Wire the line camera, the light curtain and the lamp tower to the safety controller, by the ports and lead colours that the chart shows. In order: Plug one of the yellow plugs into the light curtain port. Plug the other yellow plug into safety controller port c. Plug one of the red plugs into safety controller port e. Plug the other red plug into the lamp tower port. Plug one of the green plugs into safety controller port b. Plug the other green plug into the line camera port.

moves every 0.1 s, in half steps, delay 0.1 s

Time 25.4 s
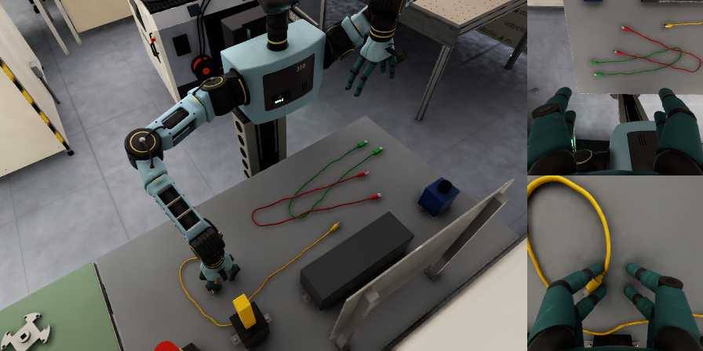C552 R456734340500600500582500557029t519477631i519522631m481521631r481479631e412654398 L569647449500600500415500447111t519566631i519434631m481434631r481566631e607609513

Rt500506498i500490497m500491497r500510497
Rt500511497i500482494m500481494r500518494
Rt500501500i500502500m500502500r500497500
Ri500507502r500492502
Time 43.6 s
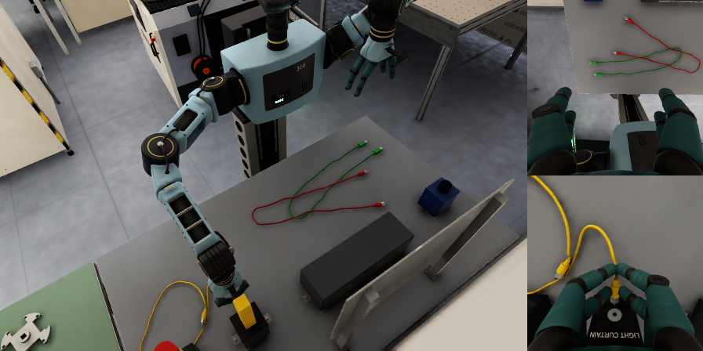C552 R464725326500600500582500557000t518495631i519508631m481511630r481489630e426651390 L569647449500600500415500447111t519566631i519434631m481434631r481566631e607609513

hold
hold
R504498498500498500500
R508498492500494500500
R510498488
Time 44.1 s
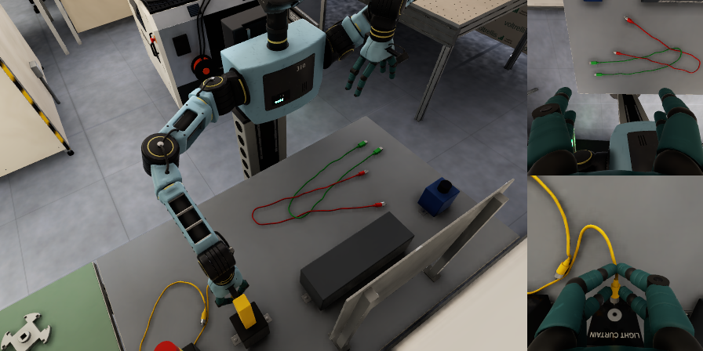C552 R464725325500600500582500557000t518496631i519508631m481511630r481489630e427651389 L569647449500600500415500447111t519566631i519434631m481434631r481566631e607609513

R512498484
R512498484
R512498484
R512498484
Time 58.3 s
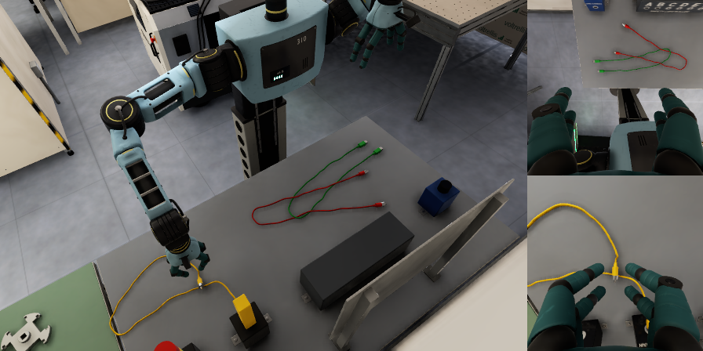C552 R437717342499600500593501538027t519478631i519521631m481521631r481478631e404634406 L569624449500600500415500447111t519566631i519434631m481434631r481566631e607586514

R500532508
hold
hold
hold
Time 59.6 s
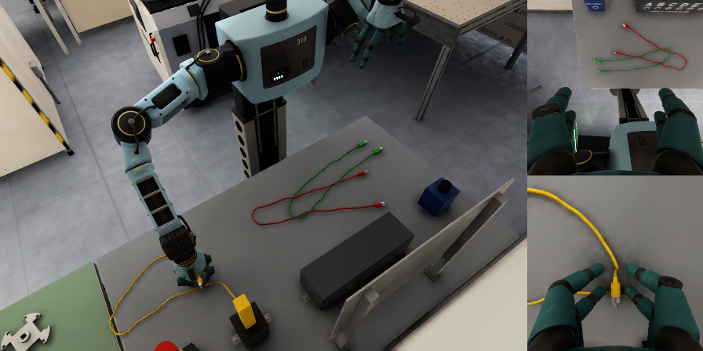C552 R437734341500600501594499534027t519478631i519521631m481521631r481478631e411637400 L569624449500600500415500447111t519566631i519434631m481434631r481566631e607586514

hold
Rr500501500
hold
Rt500504500i500495500m500495500r500505500
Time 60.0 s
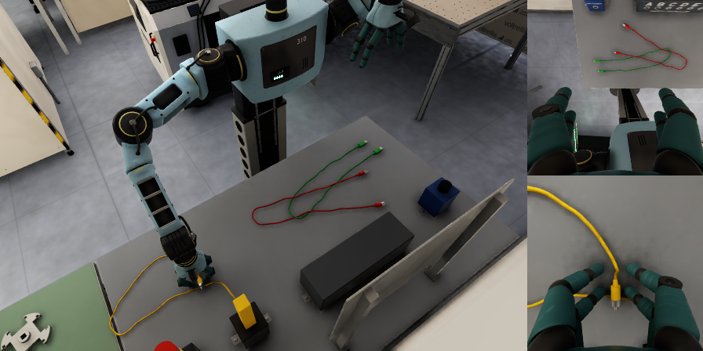C552 R437734341500600500594500534027t519478631i519521631m481521631r481478631e411637400 L570624449500600500415500447111t519566631i519434631m481434631r481566631e607586513

hold
R500504502t500504500m500495500r500505500
Rt500504500i500495500m500495500r500505500
Rt500504500i500495500m500495500r500505500
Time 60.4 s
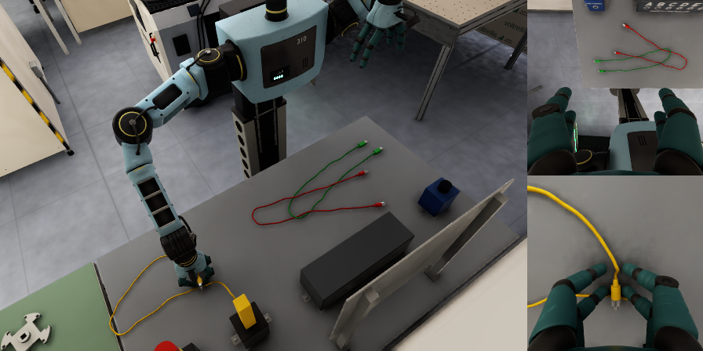C552 R437734341500600500594500534018t519483631i519517631m481517631r481482631e411637400 L570624449500600500415500447111t519566631i519434631m481434631r481566631e607586513

Rt500504500m500495500r500505500
Rt500504500i500495500m500495500r500505500
Rt500504500i500495500m500495500r500505500
Rt500504500i500495500m500499500r500501500
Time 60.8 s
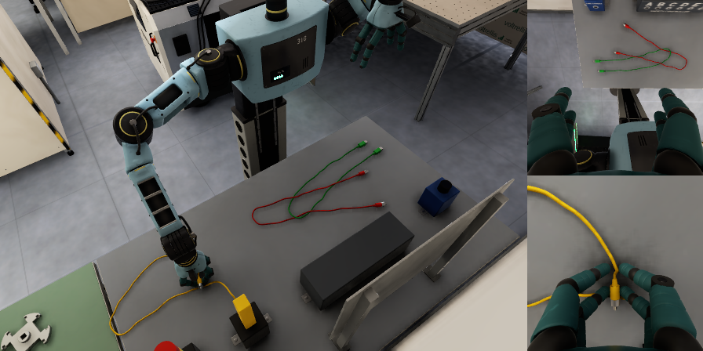C552 R438734341501600500594500534008t519488631i519511631m481513631r481485631e411637400 L570624449500600500415500447111t519566631i519434631m481434631r481566631e607586513

Rt500504500i500495500r500500499
Rt500504500i500495500
Rt500505500i500495500
Rt500505500i500494500
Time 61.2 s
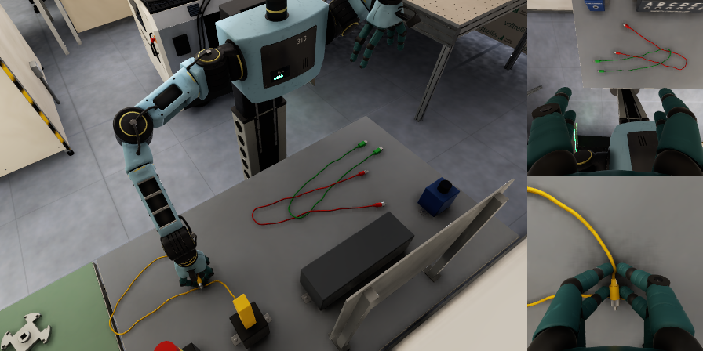C552 R438734341501600500594499534003t519490631i519509632m481513631r481485631e411637400 L570624449500600500415500447111t519566631i519434631m481434631r481566631e607586513

Rt500506500r500500501
Rt500503499i500496498m500498499r500501500
R498506504t500511495i500484492m500485494r500514495
Rt500519490i500472484m500474487r500526488
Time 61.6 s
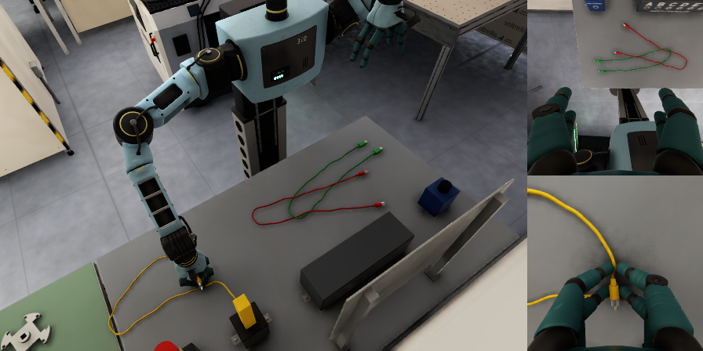C552 R438734341500600500594500534002t519492632i519509632m481512631r481485631e411637400 L570624449500600500415500447111t519566631i519434631m481434631r481566631e607586513

Rt499523486i500465477m500469481r500532482
Ri500466478m500470482
R500498504
R502476504
R518452510
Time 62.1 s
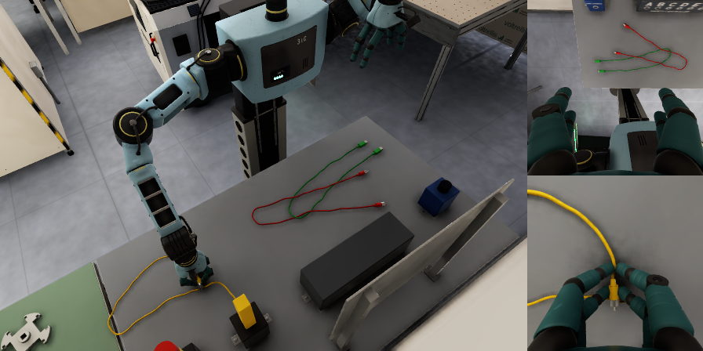C552 R438734342500600500594500534000t519492631i519508632m481510630r481486631e411637400 L570624449500600500415500447111t519566631i519434631m481434631r481566631e607586513

R557432525500498500500
R597428546500496500500
R633444561500494500500
R656462570500494500500
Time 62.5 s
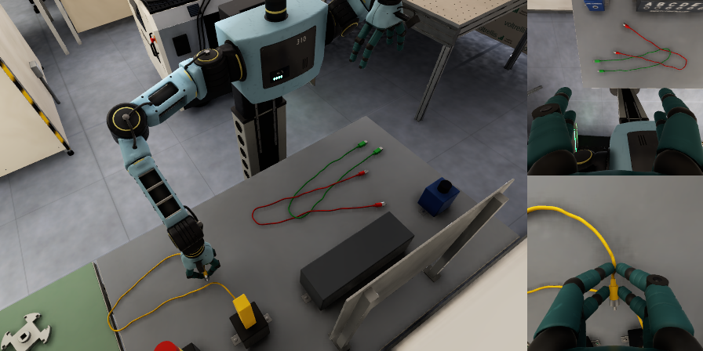C552 R446725345500600500594500535000t519492631i519508632m481510630r481486631e408636402 L569624449500600500415500447111t519566631i519434631m481434631r481566631e607586514

R668478574500492500500
R672484576500492500500e561492449
R672486578500490500500e581490440
R672486578500490500500
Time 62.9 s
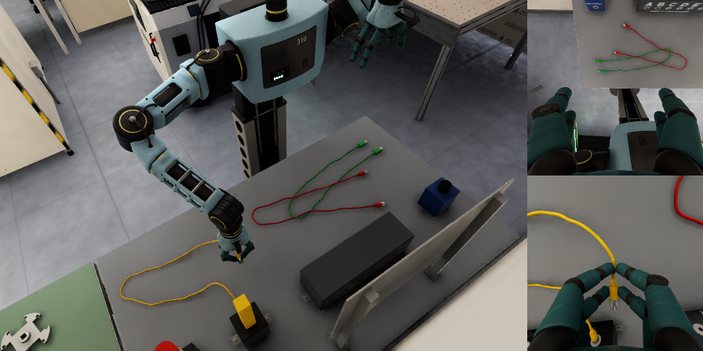C552 R472721356500600499592500539000t519492631i519508632m481510630r481486631e413635398 L569624449500600500415500447111t519566631i519434631m481434631r481566631e607586513

R672486580502490498500
R674486580502490498500
R674488580502490498500e631496449
R674488578500492498500
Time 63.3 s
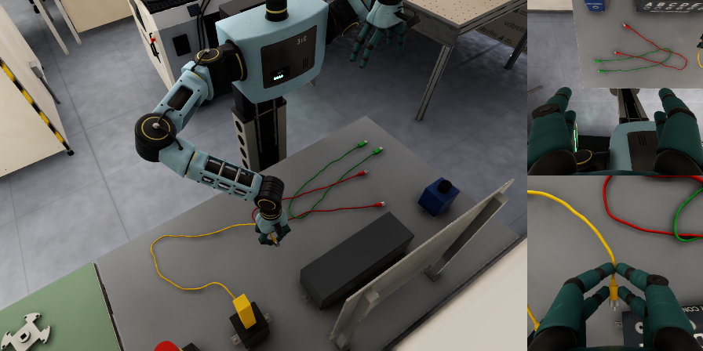C552 R498720367500600500590500543000t519492631i519508632m481510630r481486631e428634388 L570624449500600500415500447111t519566631i519434631m481434631r481566631e607586514

R672488578500492498500
R670492572500492498500
R665508558
R651526536500494498500
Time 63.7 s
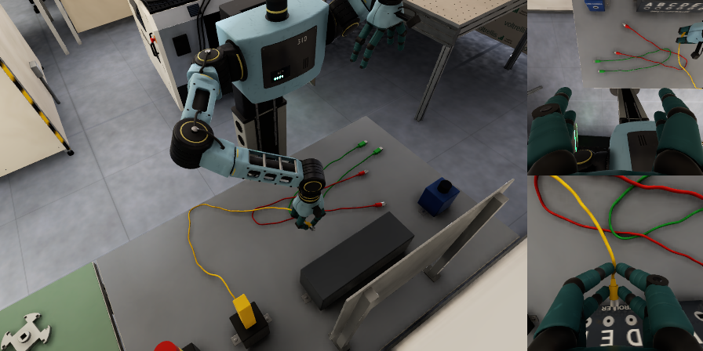C552 R527718379499600500588501548000t519492631i519508632m481510630r481486631e457635382 L570624449500600500415500447111t519566631i519434631m481434631r481566631e607586514

R618536499
R581536472
R543524469
hold
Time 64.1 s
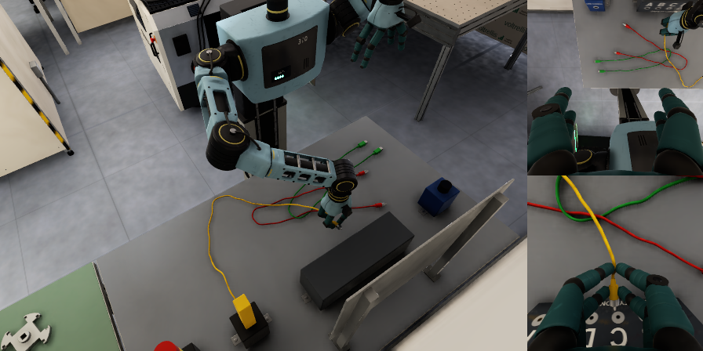C552 R543723379499600500587500549000t519492631i519508632m481510630r481486631e470639384 L570624449500600500415500447111t519566631i519434631m481434631r481566631e607586514

hold
hold
hold
hold
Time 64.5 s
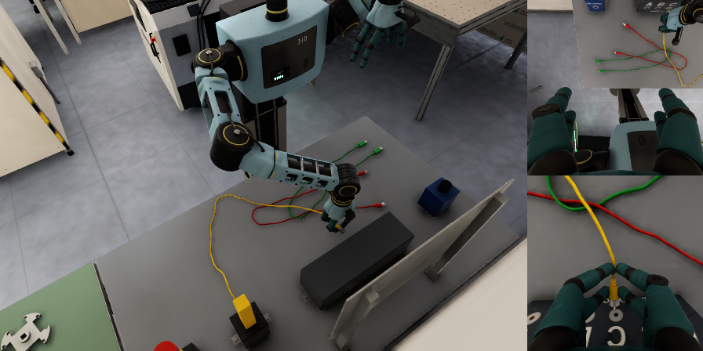C552 R544724377500600500587500549000t519492631i519508632m481510630r481486631e473640385 L570624449500600500415500447111t519566631i519434631m481434631r481566631e607586514

hold
hold
R496500498
hold
hold
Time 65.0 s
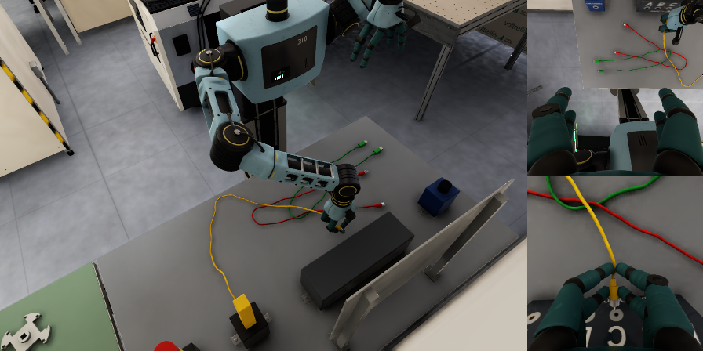C552 R544724377500600500587500549000t519492631i519508632m481510630r481486631e473640385 L570624449500600500415500447111t519566631i519434631m481434631r481566631e607586514

hold
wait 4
R504500496500498500500
R508500492500496500500
R512500488
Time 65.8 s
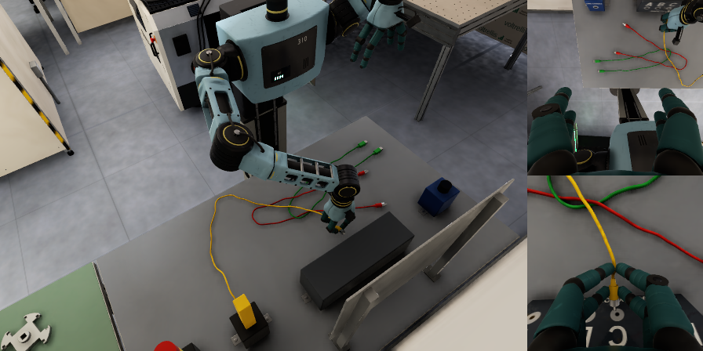C552 R544725376500600500587500550000t519492631i519508632m481510630r481486631e473641385 L570624449500600500415500447111t519566631i519434631m481434631r481566631e607586514

R512500486
R512500484500498500500
R510500484
R510498484
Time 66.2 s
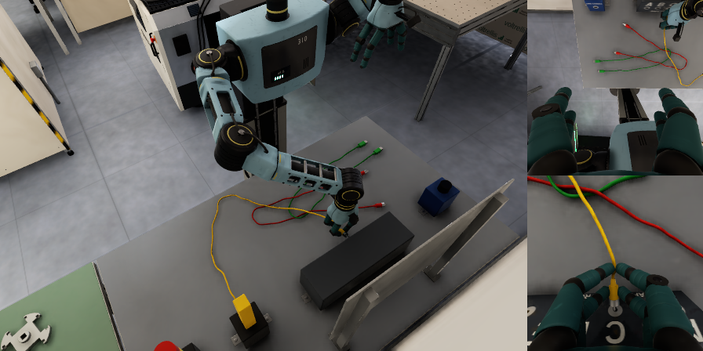C552 R546725374500600500586500551000t519492631i519508632m481510630r481486631e476642386 L570624449500600500415500447111t519566631i519434631m481434631r481566631e607586514

R510498484
R510498482
R510500484
R510500484
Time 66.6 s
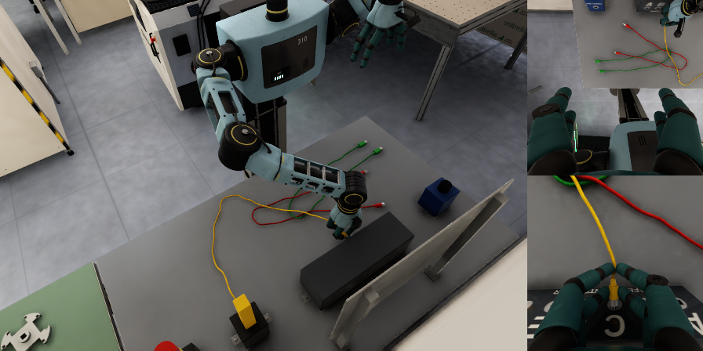C552 R548725371500600501586500551000t519492631i519508632m481510630r481486631e478642387 L570624449500600500415500447111t519566631i519434631m481434631r481566631e607586514

R512498480
hold
hold
Rm500478486r500522486
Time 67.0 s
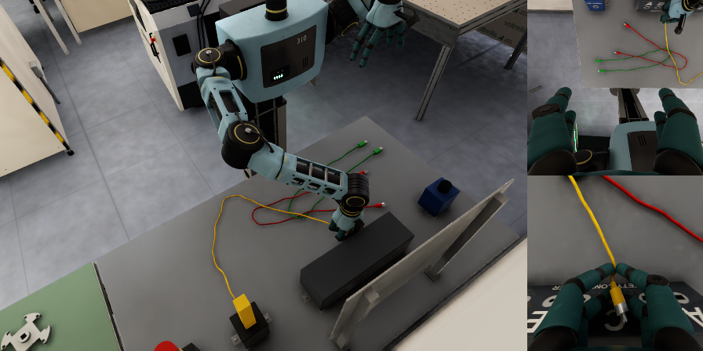C552 R549725369500600500586500551000t519492631i519508632m481502628r481494628e479643387 L570624449500600500415500447111t519566631i519434631m481434631r481566631e607586514

Rt500520489i500470481m500482489r500518489
Rt500514493i500478489m500491495r500510495
Rt500512495i500482492m500494497r500506497
hold
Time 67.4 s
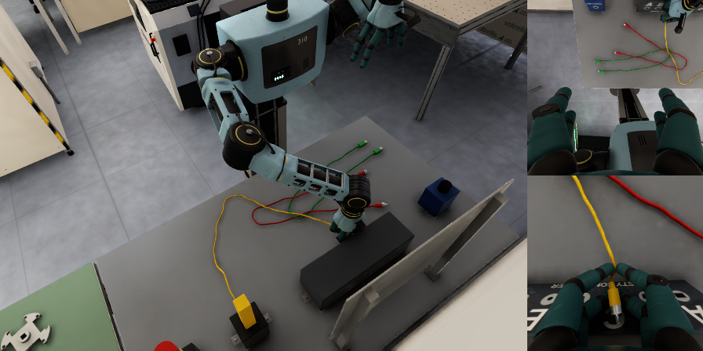C552 R549725368500600500586500551000t519492631i519509632m481503628r481493628e480643387 L570624449500600500415500447111t519566631i519434631m481434631r481566631e607586514

Rr500507497
hold
hold
hold
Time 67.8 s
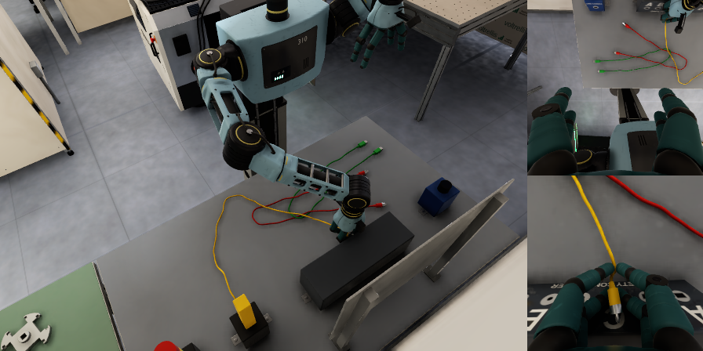C552 R549725368500600500586500551001t519492632i519509632m481503628r481492629e480643387 L570624449500600500415500447111t519566631i519434631m481434631r481566631e607586514

Ri500481491m500492496r500509496
Rt500513494i500480490
Rm500491496r500510496
R490498516m500491495r500510495
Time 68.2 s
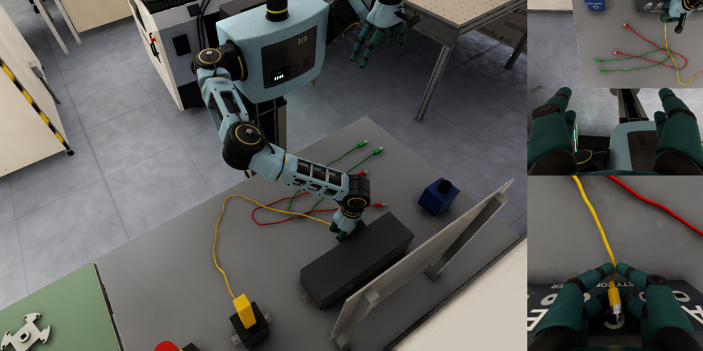C552 R549725368500600500586500551001t519492632i519509632m481503628r481493629e480643387 L570624449500600500415500447111t519566631i519434631m481434631r481566631e607586514

R475498539t500512494i500482491m500493496r500507496
R457506559
R446518567e452490485
R447536559m500493497e462502491
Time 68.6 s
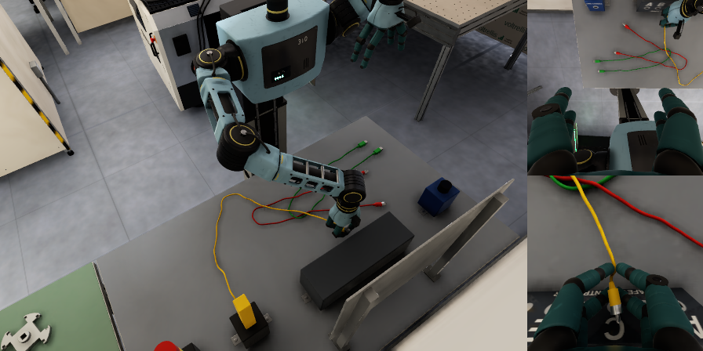C552 R545726375500600500586500551001t519492632i519509632m481503628r481493628e474641385 L570624449500600500415500447111t519566631i519434631m481434631r481566631e607586514

R457552543t500514493i500479489m500490495r500511495e478512497
R471552525t500516492i500476487m500487493r500514493
R484536512t500512495i500482492m500493497r500508497
Ri500482491r500507497
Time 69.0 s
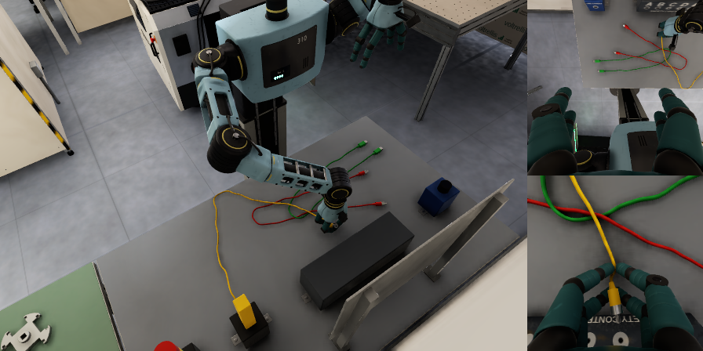C552 R540732380500600500586500551000t519492632i519508632m481503628r481493628e471642385 L570624449500600500415500447111t519566631i519434631m481434631r481566631e607586514

hold
hold
hold
hold
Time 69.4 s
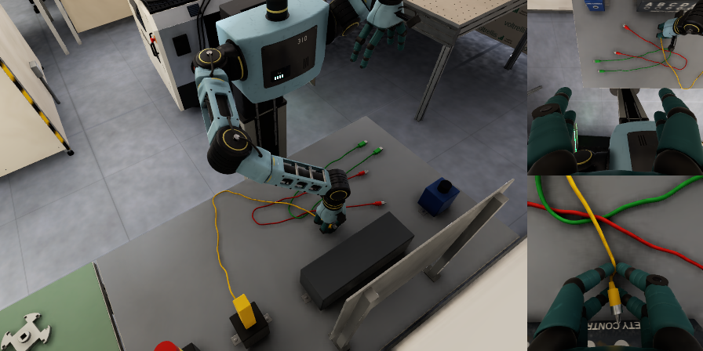C552 R539734381500600500586500551001t519492632i519509632m481503628r481493629e471643385 L570624449500600500415500447111t519566631i519434631m481434631r481566631e607586514

hold
Rt500509496i500485493m500496498r500505498
Rt500500498i500497497m500505500r500497500
Rt500490499i500509499m500515502r500489502
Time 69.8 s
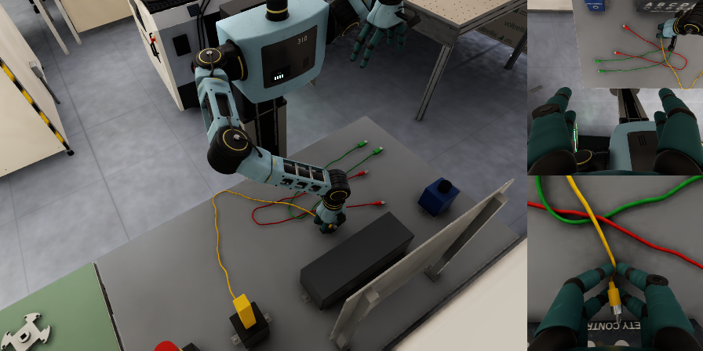C552 R539734381500600500586500551001t519491631i519509632m481505629r481492629e471643385 L570624449500600500415500447111t519566631i519434631m481434631r481566631e607586514

Rt500487499i500513499m500517502r500487502
Rt500486500i500514500r500489502
Rt500493500i500508500
Rt500498500
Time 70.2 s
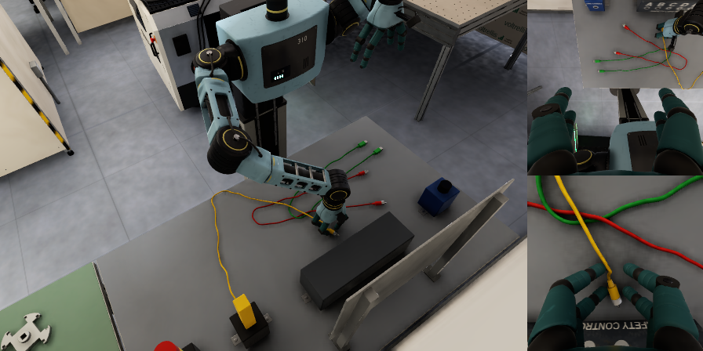C552 R539734381500600500586500551026t519478631i519520631m481520631r481481631e471643385 L570624449500600500415500447111t519566631i519434631m481434631r481566631e607586514

hold
hold
hold
hold
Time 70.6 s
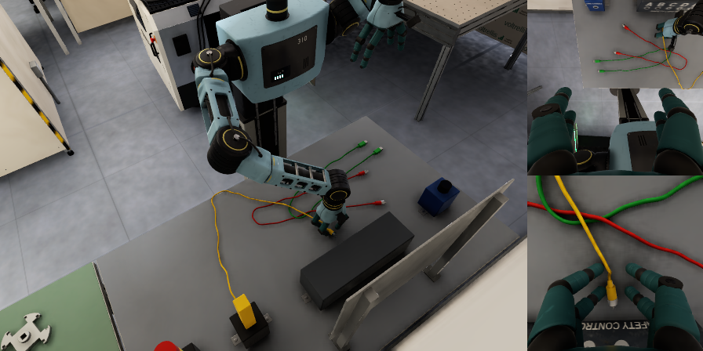C552 R539734381500600500586500551028t519478631i519522631m481521631r481479631e471643385 L570624449500600500415500447111t519566631i519434631m481434631r481566631e607586514

hold
hold
hold
hold
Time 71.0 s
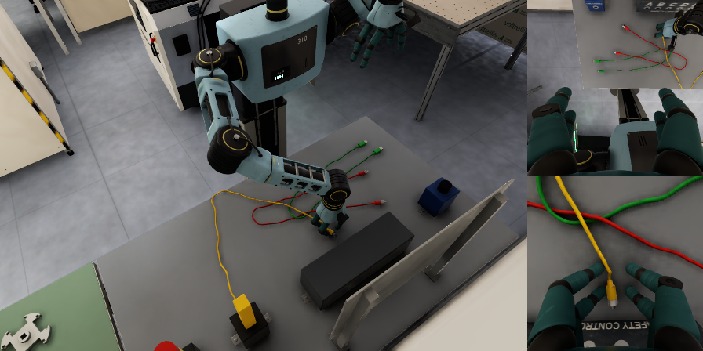C552 R539734381500600500586500551028t519478631i519522631m481521631r481479631e471643385 L570624449500600500415500447111t519566631i519434631m481434631r481566631e607586514

hold
R498500500
R498504500
hold
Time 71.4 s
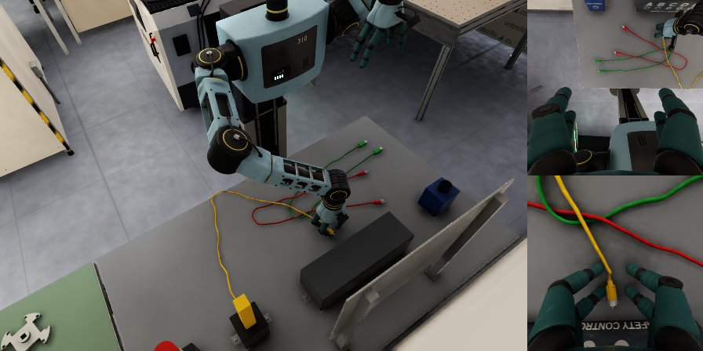C552 R539734380500600500586500551028t519478631i519522631m481521631r481479631e471644385 L570624449500600500415500447111t519566631i519434631m481434631r481566631e607586514

hold
hold
hold
hold
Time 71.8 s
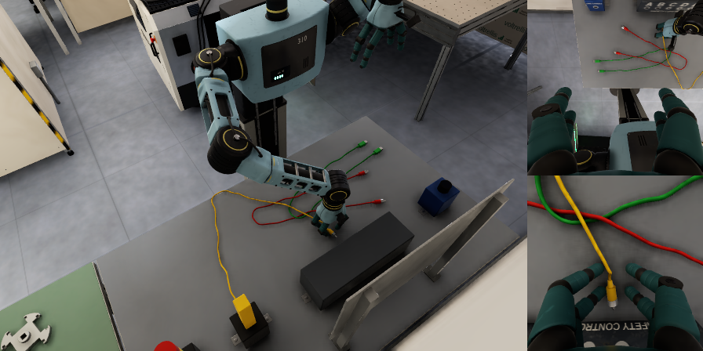C552 R539734380500600500586500551028t519478631i519522631m481521631r481479631e471644385 L570624449500600500415500447111t519566631i519434631m481434631r481566631e607586514

hold
Ri500499500
Rr500499500
hold
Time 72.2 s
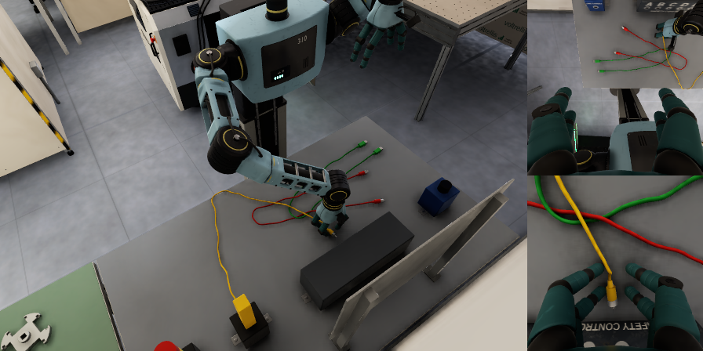C552 R539734380500600500586500551028t519478631i519521631m481521631r481479631e471644385 L570624449500600500415500447111t519566631i519434631m481434631r481566631e607586514

hold
hold
hold
hold
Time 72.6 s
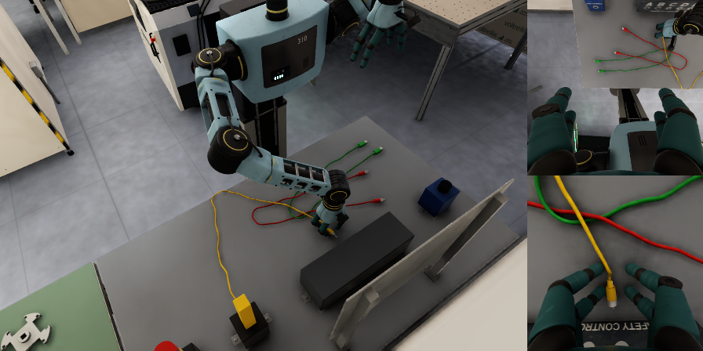C552 R539734380500600500586500551027t519478631i519521631m481521631r481479631e471644385 L570624449500600500415500447111t519566631i519434631m481434631r481566631e607586514

Rr500499501
hold
Ri500500501
hold
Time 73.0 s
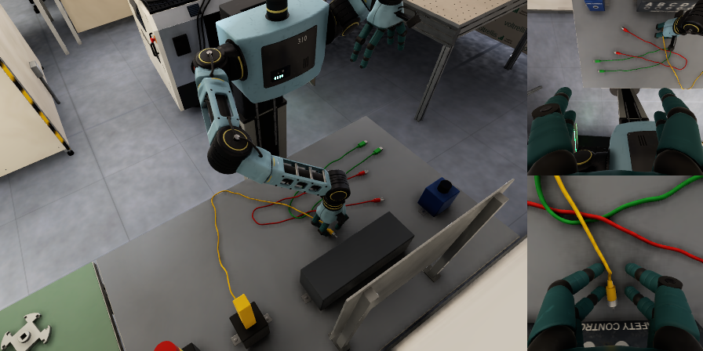C552 R539734380500600500586500551027t519478631i519521631m481521631r481479631e471644385 L570624449500600500415500447111t519566631i519434631m481434631r481566631e607586514

hold
Ri500501500
hold
hold
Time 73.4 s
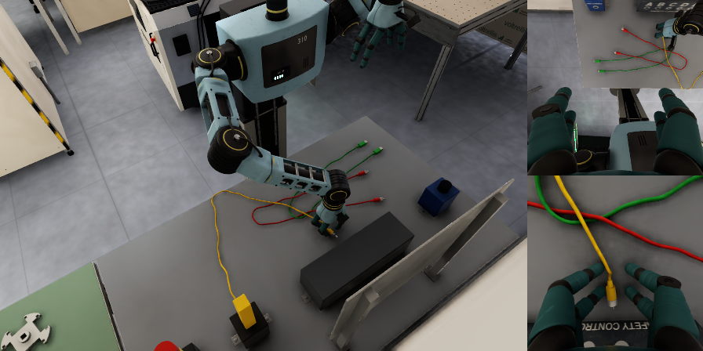C552 R539734380500600500586500551027t519478631i519521631m481521631r481479631e471644385 L570624449500600500415500447111t519566631i519434631m481434631r481566631e607586514

hold
hold
Rr500499500
hold
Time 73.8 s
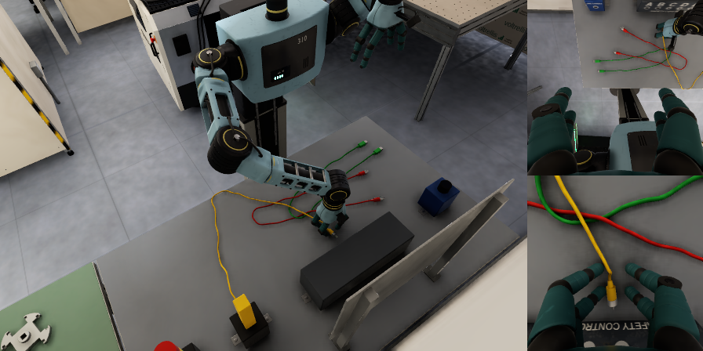C552 R539734380500600500586500551027t519478631i519521631m481521631r481479631e471644385 L570624449500600500415500447111t519566631i519434631m481434631r481566631e607586514

hold
hold
hold
hold
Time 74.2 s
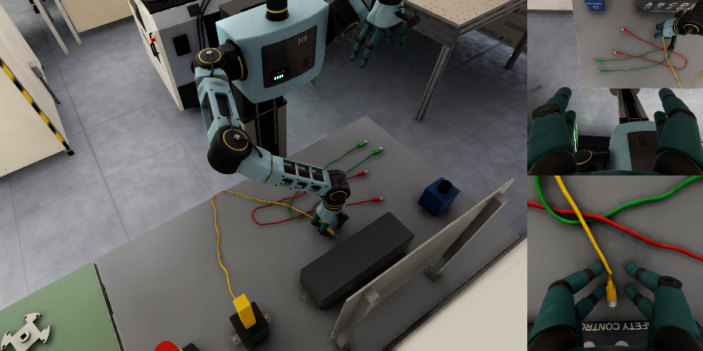C552 R539734380500600500586500551027t519478631i519521631m481521631r481479631e471644385 L570624449500600500415500447111t519566631i519434631m481434631r481566631e607586514

hold
Ri500502500
hold
hold
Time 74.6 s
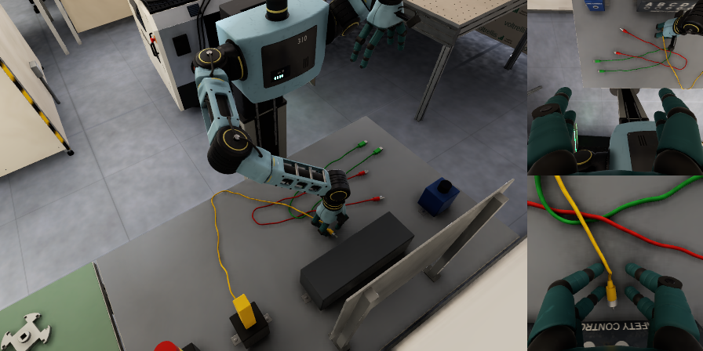C552 R539734380500600500586500551027t519478631i519521631m481521631r481479631e471644385 L570624449500600500415500447111t519566631i519434631m481434631r481566631e607586514

hold
hold
Rr500498500
hold
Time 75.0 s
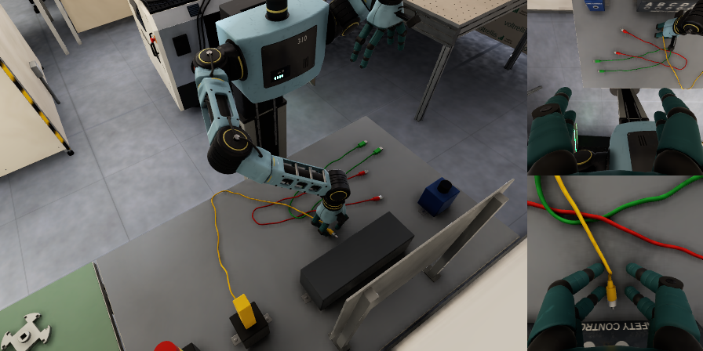C552 R539734380500600500586500551028t519478631i519522631m481521631r481479631e471644385 L570624449500600500415500447111t519566631i519434631m481434631r481566631e607586514

Ri500501500
Ri500500501r500498501
Rr500499501
hold
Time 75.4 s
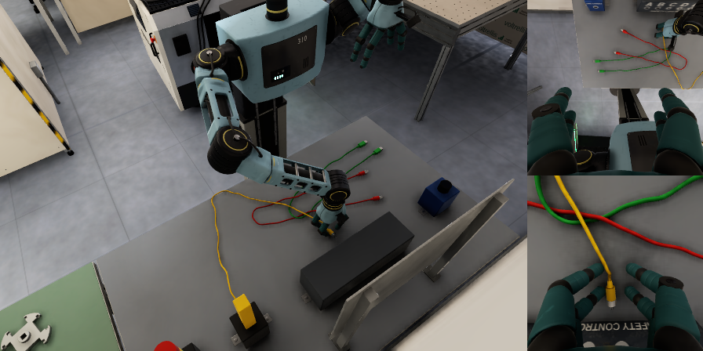C552 R539734380500600500586500551028t519478631i519522631m481521631r481478631e471644385 L570624449500600500415500447111t519566631i519434631m481434631r481566631e607586514

hold
hold
Ri500500499
hold
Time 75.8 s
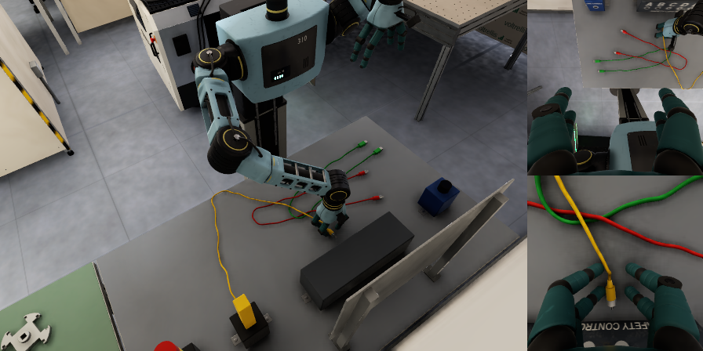C552 R539734380500600500586500551028t519478631i519522631m481521631r481478631e471644385 L570624449500600500415500447111t519566631i519434631m481434631r481566631e607586514

hold
hold
hold
Rr500499500
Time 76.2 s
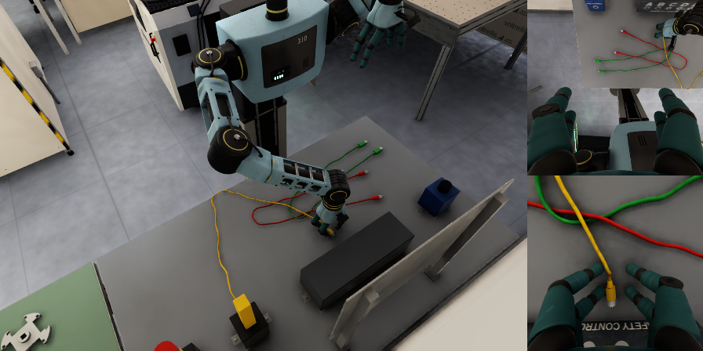C552 R539734380500600500586500551028t519478631i519522631m481521631r481478631e471644385 L570624449500600500415500447111t519566631i519434631m481434631r481566631e607586514

hold
Rr500500501
hold
hold
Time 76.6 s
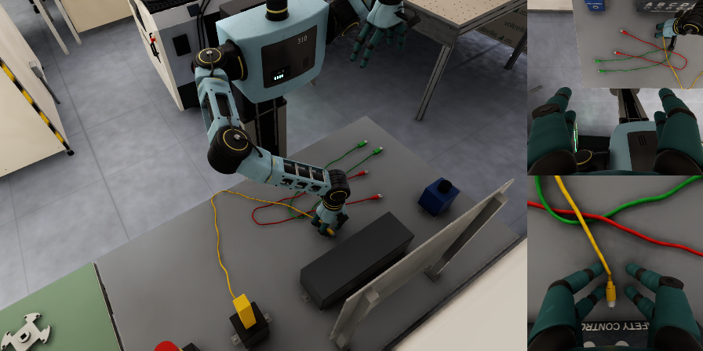C552 R539734380500600500586500551028t519478631i519522631m481521631r481478631e471644385 L570624449500600500415500447111t519566631i519434631m481434631r481566631e607586514

hold
Ri500500501r500499500
hold
hold
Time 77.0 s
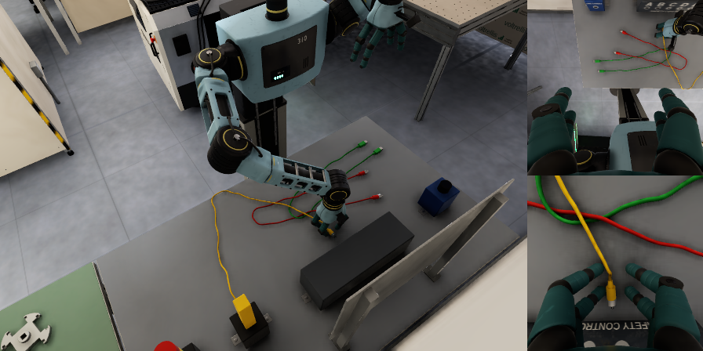C552 R539734380500600500586500551028t519478631i519522631m481521631r481479631e471644385 L570624449500600500415500447111t519566631i519434631m481434631r481566631e607586514

hold
hold
hold
hold
